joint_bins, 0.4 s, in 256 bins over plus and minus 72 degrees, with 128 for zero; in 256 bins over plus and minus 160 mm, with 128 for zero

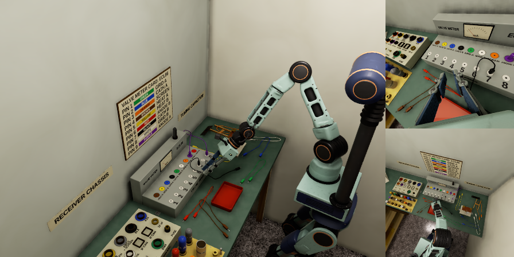R joints 20 32 40 128 155 11 171, 522 233 160, 47 49 -73, 70 -72 -3, 23. Torso joints 379. Base. Camera -104 1265 1226, 47 -68 -56, -83 -56 0

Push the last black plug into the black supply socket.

148 139 147 113 119 81 121 42 128 128 128 128
